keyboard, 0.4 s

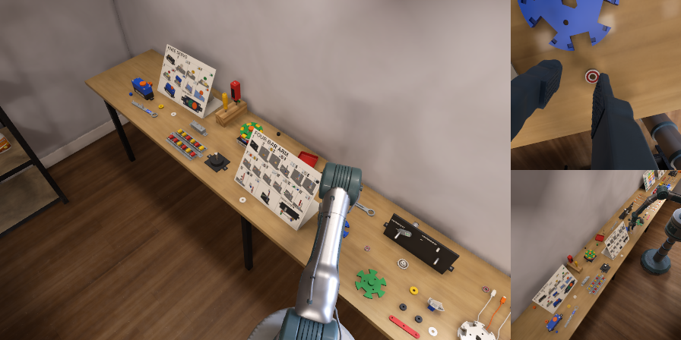R 286 1340 767, 2 100 -8, 27 -9 -96, 40. Base. Camera 2235, -1 77 64, 100 1 0

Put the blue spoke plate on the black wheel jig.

> d9 f23 w29
